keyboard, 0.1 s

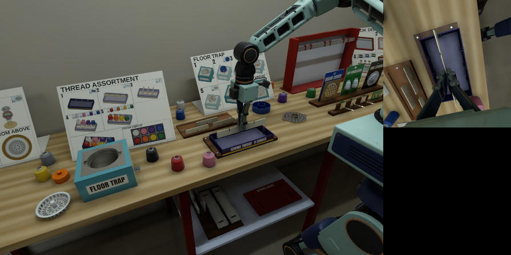R 162 466 751, -1 100 0, 36 1 -93, 1. Base. Camera 1339, -4 52 85, 100 8 0

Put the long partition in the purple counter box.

> a1 f1 s1 x1
